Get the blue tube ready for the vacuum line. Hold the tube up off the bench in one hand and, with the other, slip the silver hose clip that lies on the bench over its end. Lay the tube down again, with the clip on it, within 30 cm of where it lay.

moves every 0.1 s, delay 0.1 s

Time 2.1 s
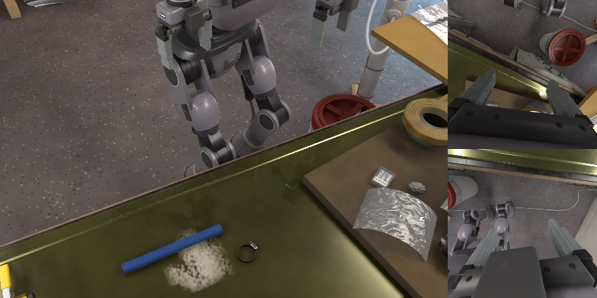C549 R482629431500600501426500432094e413591440 L566636462500600500574500568094e608590521

hold
R500500499
R501501495500503498500
R503502488500507496500
R504503479500511494500
R506505471500515492500e500517496
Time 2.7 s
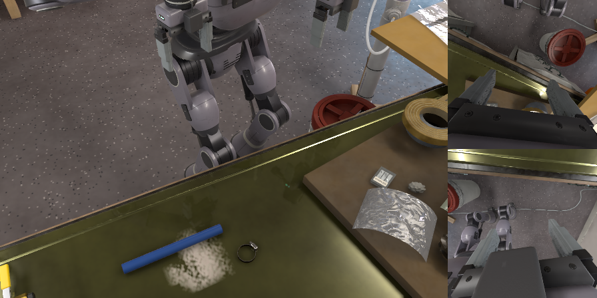C549 R483629427504600501422503437094e413595439 L566636462500600500574500568094e608590521

R507509463501519491500e501519495
R507514457502522491500
R507520452502525491500e508533489
R508526448502526492500e512539486
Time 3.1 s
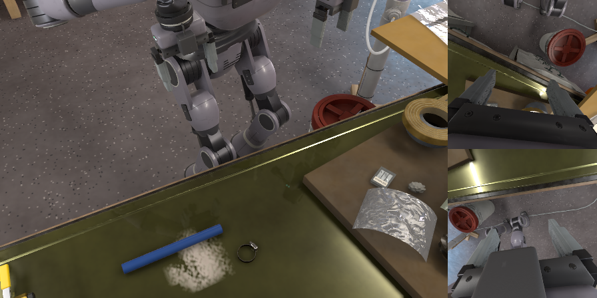C549 R486634411516599500408515463094e414605436 L566636462500600500574500568094e608590521

R510534447503527494500e519538484
R514541447504527497500e524534483
R517547450504527500500e530533482
R520550454502525503500e537529481
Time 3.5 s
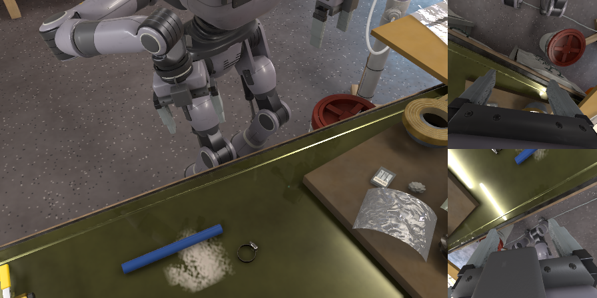C549 R490650389522598498402522502094e424621429 L566637462500600500574500568094e608590521

R523550459500523506500e540524482
R526547463497520509500e543517483
R527542466494518512500e547512484
R526533469492515513500e548507486
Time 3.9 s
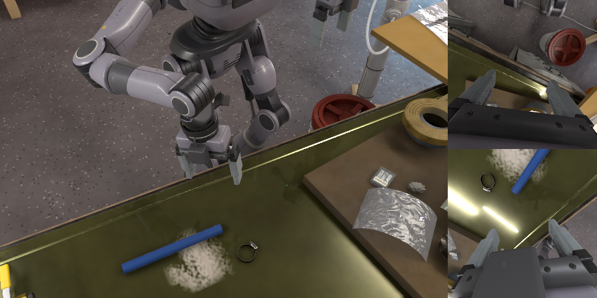C549 R500671372510599492406512532094e443629421 L566636462500600500574500568094e608590521

R525523471489513513500e547501488
R523513472486511513500e544497491
R520503473485509513500e541494494
R517496476485507511500e536491495
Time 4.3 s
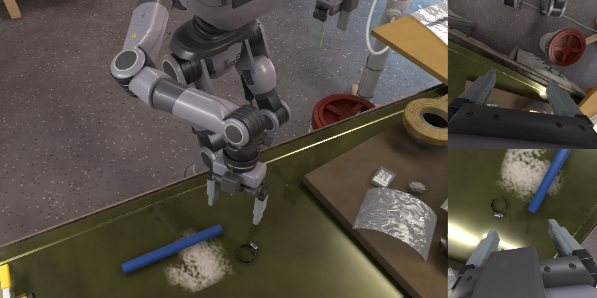C549 R510680360487596476412501548094e462628418 L566636462500600500574500568094e608590521

R514491478485505510500e530492498
R511489482487503508500e524492499
R509489486490502505500
R506492491493502503500
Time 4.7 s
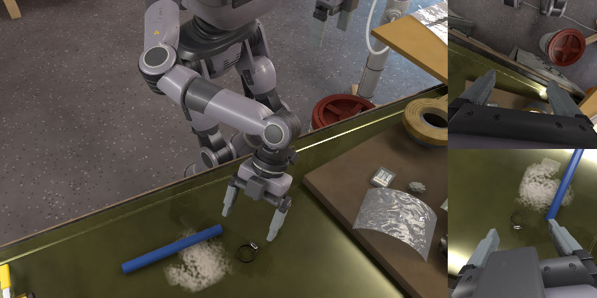C549 R516676352473587459415499553094e473625417 L566636462500600500574500568094e608590521

R503496496496501502500
hold
hold
hold
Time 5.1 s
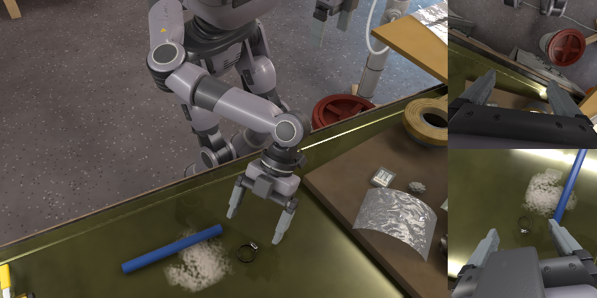C549 R517674350470584455416500554094e475625417 L566637462500600500574500568094e608590521

R499504499
R498508498500500500472
R497513496
R497518494501500500500
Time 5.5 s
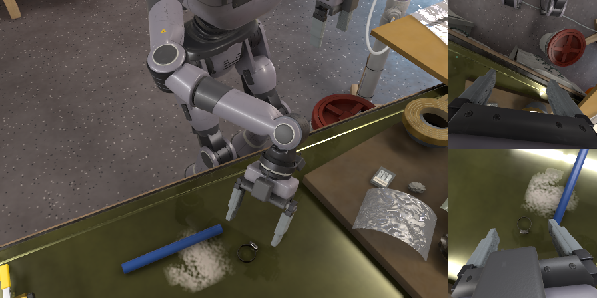C549 R516677349470584455416500554083e475626417 L566636462500600500574500568094e608590521

R496522494501500501500
R496524493
R496523493
R496521494500500500500
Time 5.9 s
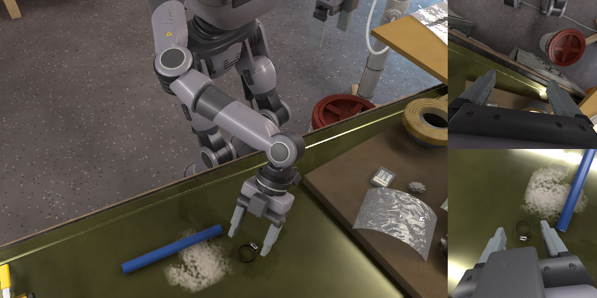C549 R514687346470584456416498554066e479629419 L566636462500600500574500568094e608590521

R497516496
R499511497
R499507498
R499505499
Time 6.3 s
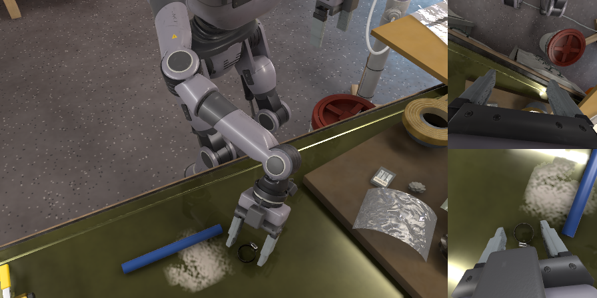C549 R513692345469584455416499555066e481631420 L566636462500600500574500568094e608590521

hold
R500501500
R500500500500500500460
R500500500500500500460
R500500500500500500460
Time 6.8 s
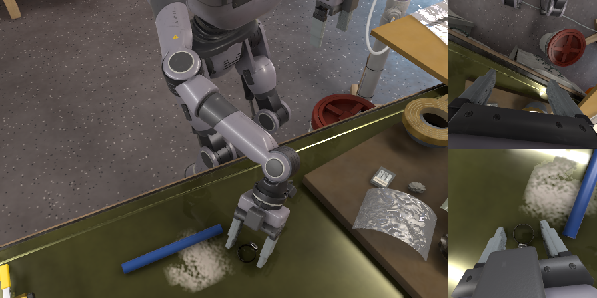C549 R513693345469584455416498554066e481631420 L566636462500600500574500568094e608590521

hold
R500500500500501500460
R500500500500501500490
R500500500500500500490
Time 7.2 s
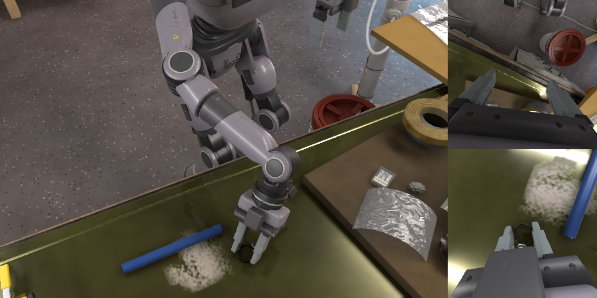C549 R513693345469584456417498555036e482631420 L566636462500600500574500568094e608590521

R500500500500499500490
hold
hold
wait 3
R501495501 L499500498499499501500
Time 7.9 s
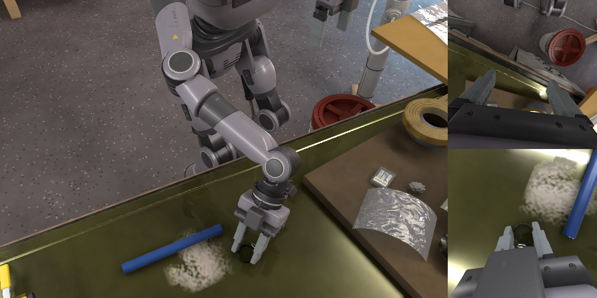C549 R513693345469584455416498554036e481631420 L566636462500600500574500568094e608590521

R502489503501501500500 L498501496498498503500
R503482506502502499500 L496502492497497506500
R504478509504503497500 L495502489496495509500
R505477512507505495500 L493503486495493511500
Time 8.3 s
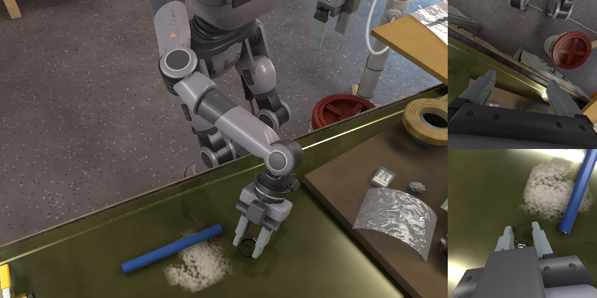C549 R515686347470586459418498557036e479628419 L565637459492600496570509571094e609592521

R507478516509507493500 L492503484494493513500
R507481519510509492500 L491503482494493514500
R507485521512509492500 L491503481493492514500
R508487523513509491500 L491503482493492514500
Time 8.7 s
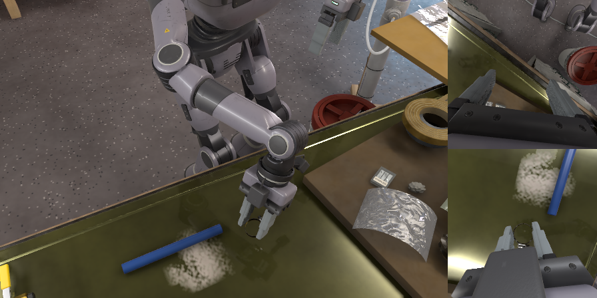C549 R517678355476594475425498566036e478624417 L561638452474595485558528577094e611598522

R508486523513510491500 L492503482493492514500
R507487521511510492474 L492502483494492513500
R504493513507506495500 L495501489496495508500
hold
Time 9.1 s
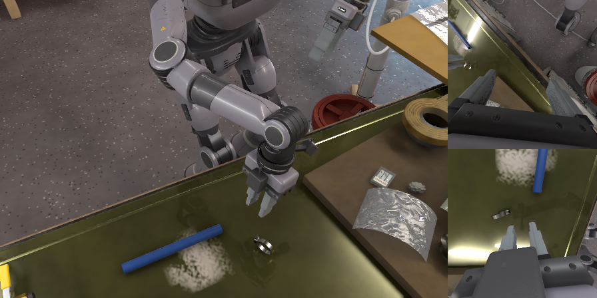C549 R520673363485599492433496574026e477623417 L558639445460588474544543579094e613604523

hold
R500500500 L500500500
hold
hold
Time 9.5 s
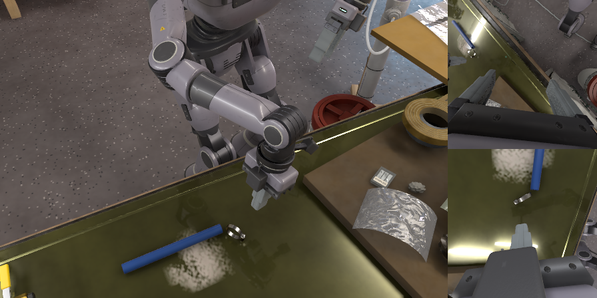C549 R520673363485599493433495574000e477623417 L558639445460588474544544579094e613604523

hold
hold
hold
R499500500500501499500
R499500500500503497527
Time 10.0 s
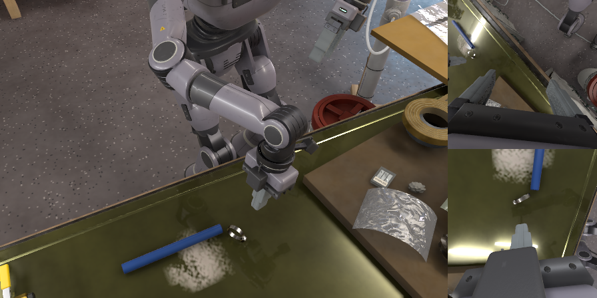C549 R520673363485599493433495574000e477623417 L558639445460588474544544579094e613604523

R497501500500506494500
R496501500501509492540
R495501500501511490540
R495501500501512488528
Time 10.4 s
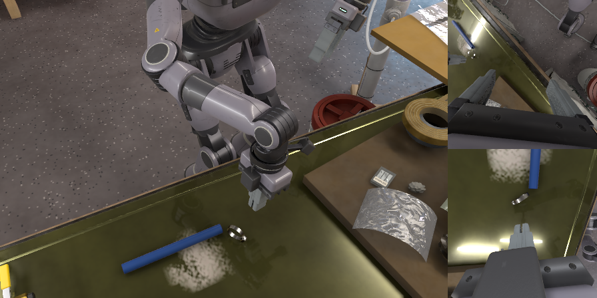C549 R519674363493600495441501581033e470625417 L558639445460588474544544579094e613604523

R493501500501513488500
R493501499501513487500
R494501499501513487500
R494501499501513488500
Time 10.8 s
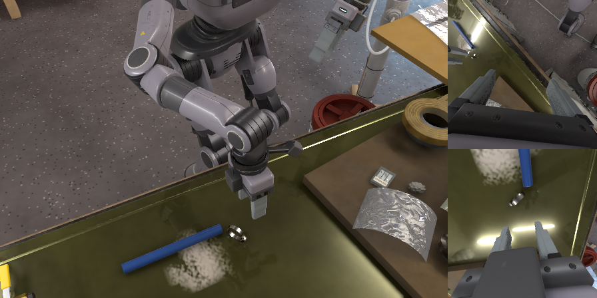C549 R516674363511599495459509591046e459628418 L558639445460588474544544579094e613604523

R494501500501513488500
R493501499501513487500
R493501499500513487500
R494501499501514488500
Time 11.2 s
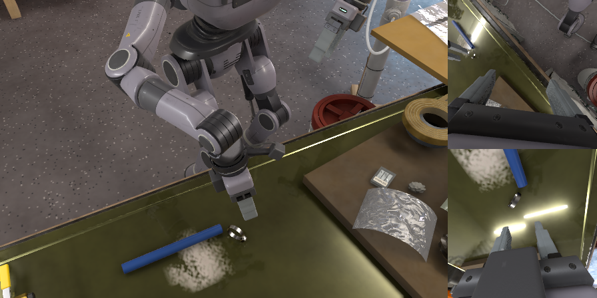C549 R513675362528596493479514597046e448630420 L558639445460588474544544579094e613604523

R495502499501513488500
R494503498501513487500
R494504498501513487500
R495504498501513488500
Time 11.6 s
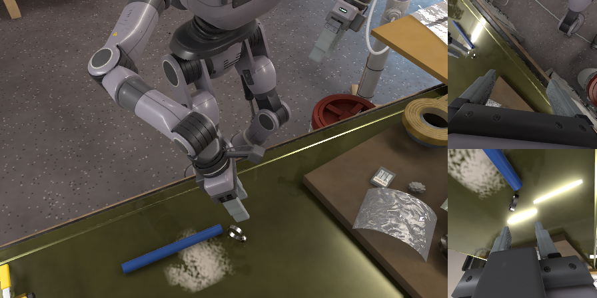C549 R511676362543589487502514599046e439631424 L558639445460588474544544579094e613604523

R495504498501513488500
R494504498501513487500
R494503498500513487500
R494503498500513488500
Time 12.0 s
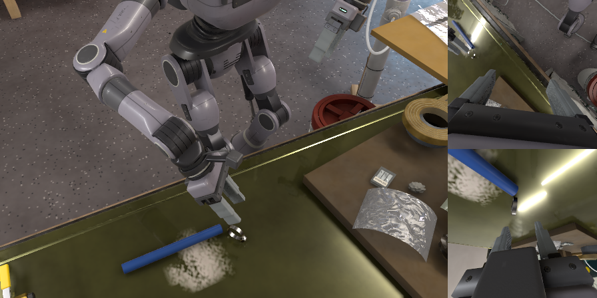C549 R509677361554582479521511597046e432632427 L558639445460588474544544579094e613604523

R494503498501513488500
R494503498501513488500
R494504498501511489500
R494503498501509491500
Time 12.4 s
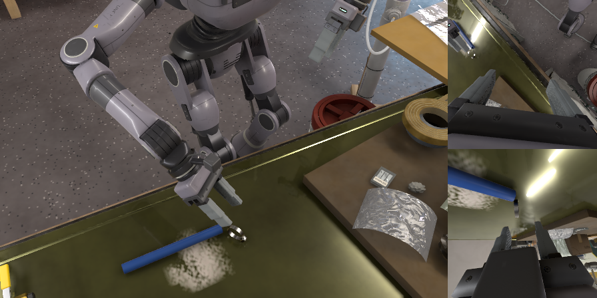C549 R506679360563570467543504590046e423629432 L558639445460588474544544579094e613604523

R496503499500506494500
R497502499500504496500
hold
hold
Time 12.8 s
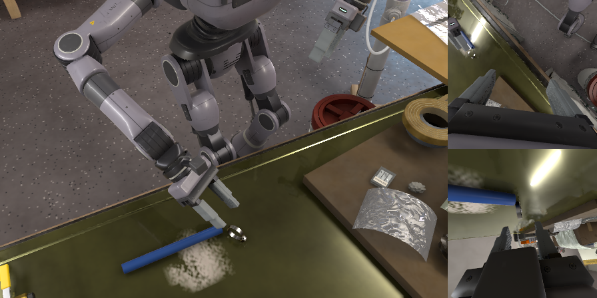C549 R504680360566565462551499586046e421629433 L558639445460588474544544579094e613604523

hold
R500502500
R501505499
R502509498499501500500
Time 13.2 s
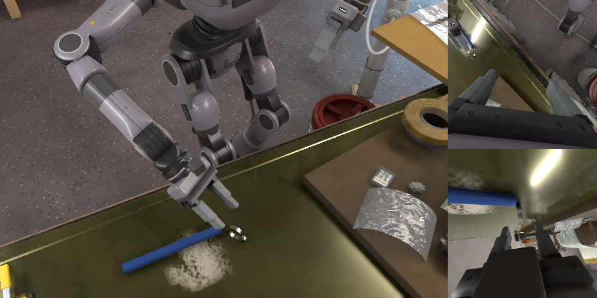C549 R504681360566565462551499586046e422629433 L558639445460588474544544579094e613604523

R503512497
R504515496
R505515496499500500500
R505514497
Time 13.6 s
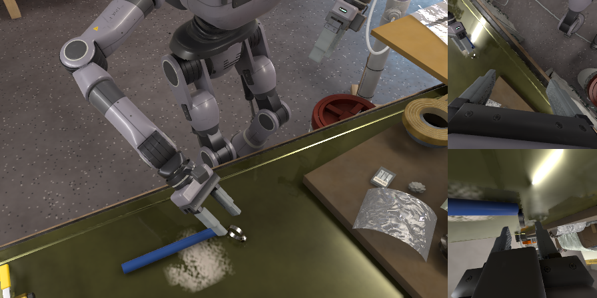C549 R506687358566564461551500586046e424634433 L558639445460588474544544579094e613604523

R504511497
R503508498
R501505498
hold
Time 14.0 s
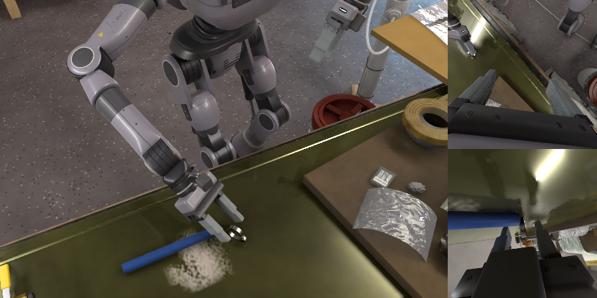C549 R507690357566564460551501586046e427637433 L558639445460588474544544579094e613604523

hold
R500500500
R500500500500500500460
R500500500500500500460
R500500500500500500460
hold
R500500500500500500460
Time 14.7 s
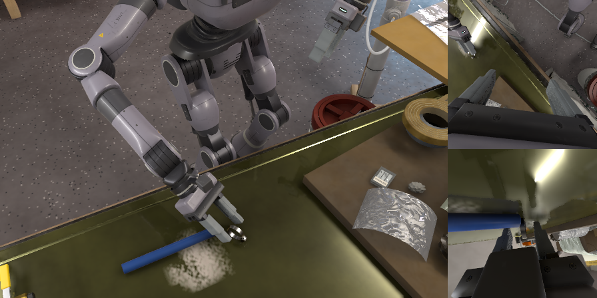C549 R507691357566564460551501586010e427637433 L558639445460588474544544579094e613604523

R500500500500500500489
hold
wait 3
R499496501 L499501498500499501480
R498492503 L498503495499497503500
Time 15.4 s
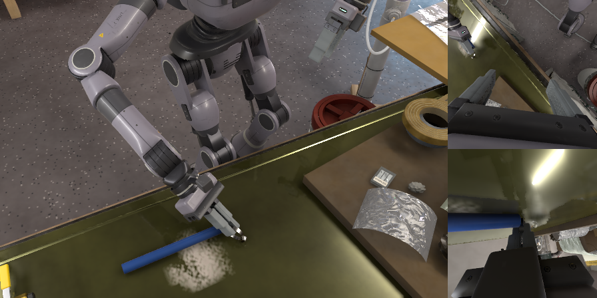C549 R507690357566564460551501586007e426637433 L558639445459587473543544579094e613604523

R496486506501500500500 L495506492498494506500
R497482509502500500500 L494508488497492508485
R501479514504499499500 L492510484495490510500
R507480520506499499500 L491512482495488512500
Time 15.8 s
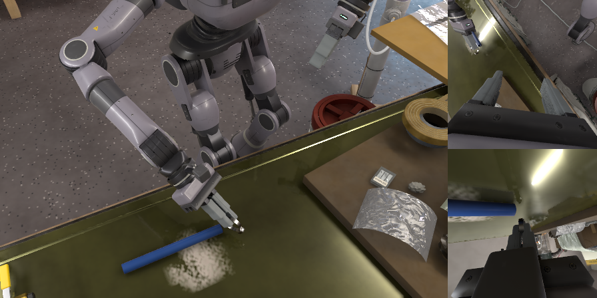C549 R506684360566565462551499586007e423632433 L556642441454583467532550581071e613608523

R514482525507499498500 L491512481495488513500
R519485528508498498500 L491512481495488513495
R522488529508498498500 L491512481495488512500
R523488530508498498500 L491512481495487512500
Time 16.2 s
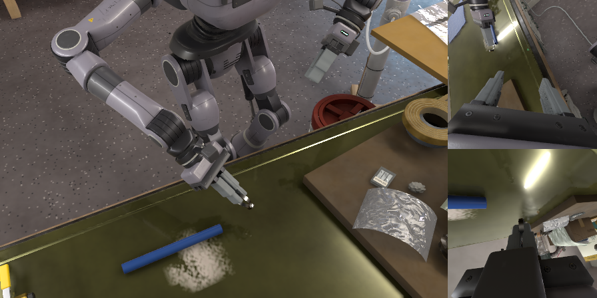C549 R513676372568567471549487586007e421626433 L551648432447569450504560580066e612618524

R523487530508499498500 L492511481494487512500
R523487530508499499500 L492512481494488513500
R523487530508498498500 L492512481495488513500
R523488530508498498500 L492512480495487512500
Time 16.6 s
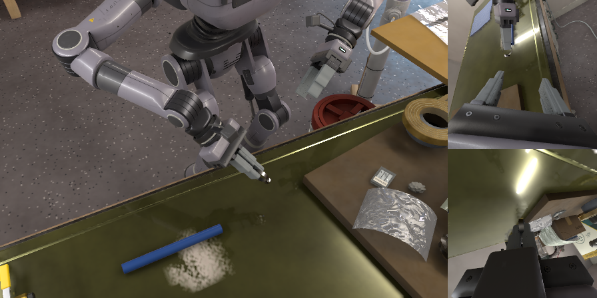C549 R523671385570568480547476585007e422627432 L548653423446554436478564573066e610627524

R522488529509498498500 L492512480495487512500
R522488529508498498500 L493512481495488512500
R520489526507499498500 L493511483496490511500
R517490522506499499500 L494510486497492508500
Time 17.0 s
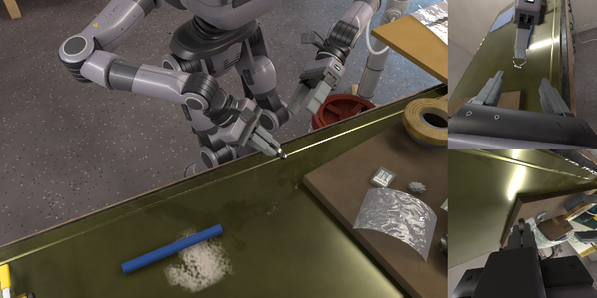C549 R532666396572568489545466583007e425629431 L545657416449542424457564564066e606633523

R512493515504499499500 L495508489497494505500
R508495509503499499500 L497505492498497503500
R503498505 L499503496
hold
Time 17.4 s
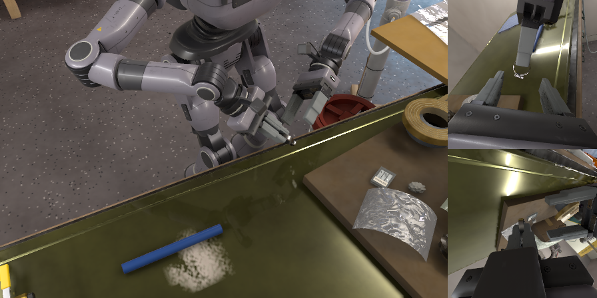C549 R536663402573568493544461581007e428632430 L543660412452535420448562559066e601638521

R500500500 L500500500500499500500
hold
hold
L498500498
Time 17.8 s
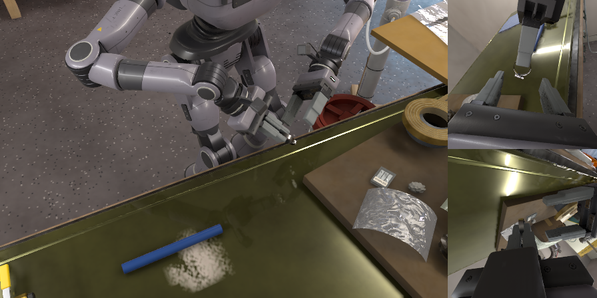C549 R536663402573568493544461581007e428632430 L543660412453535419447562558066e601639521

L496501495
L493502490
L491503487
L489504484500500499500
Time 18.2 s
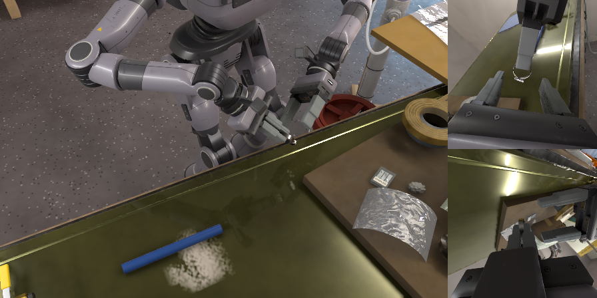C549 R536663402573568493544461581007e428632430 L540661408452535420447562558066e597638518

L489505482499499499500
L490506484
L492506487500500500500
L495504491
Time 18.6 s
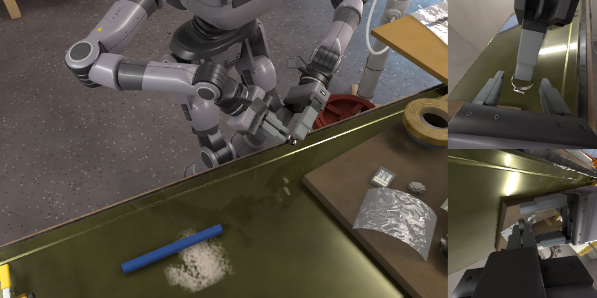C549 R536663402573568493544461581007e428632430 L536663402453535419448563557066e591637514

L497502494
hold
hold
hold
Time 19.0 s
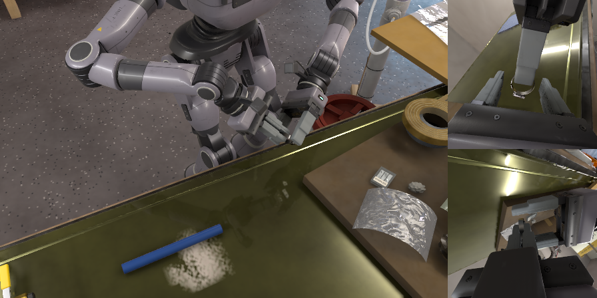C549 R536663402573568493544461581007e428632430 L535663400453535419448563558066e587637512

L500500500500500500460
L500500500500500500460
L500500500500500500460
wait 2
L500500500500500500460
L500500500500500500490
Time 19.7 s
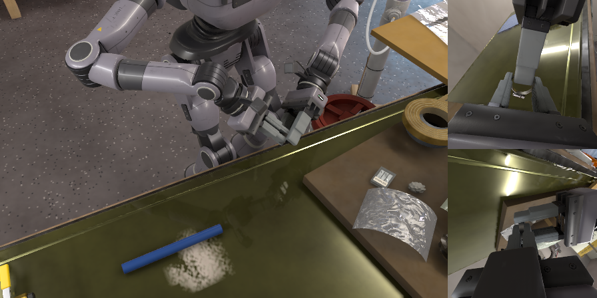C549 R536663402573568493544461581007e428632430 L535663400453535419448563558037e587637512

L500500500500500500490
L500500500500500500490
hold
hold
hold
hold
R500500500500500500525
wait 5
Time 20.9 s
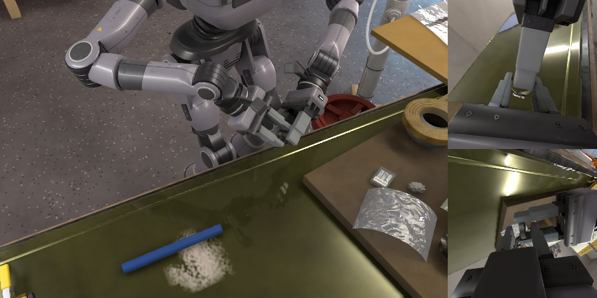C549 R536663402573568493544461581032e428632430 L535663400453535419448563558037e587637512

R498498500
R494494501
R487490501
R480487498499499501500
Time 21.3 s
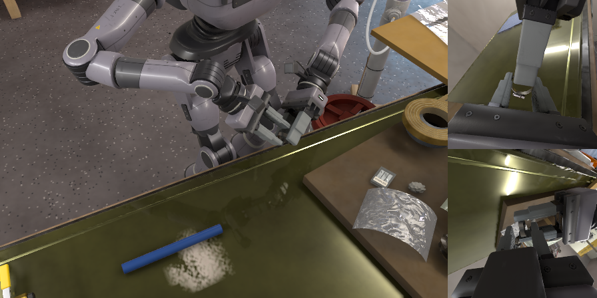C549 R534661402573568493544461581032e425629430 L535663400453535419448563558037e587637512

R476487494499497503500 L500500501
R473489490498494506500 L501500502500500501500
R473495485497492508500 L502500503500500503500
R475502481496490510500 L502500505500500504500
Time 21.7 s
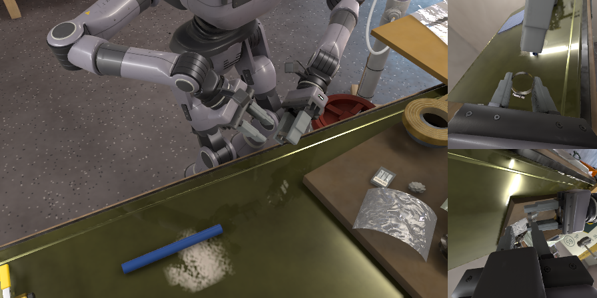C549 R524656399569572496541465584032e421622432 L536663400453535419447562558037e588637512

R477506479495488512500 L503500506500500505500
R478507478495487513500 L504500507500500506500
R477507478494488513500 L503499507500500507500
R477507478494488513500 L503500508500501507500
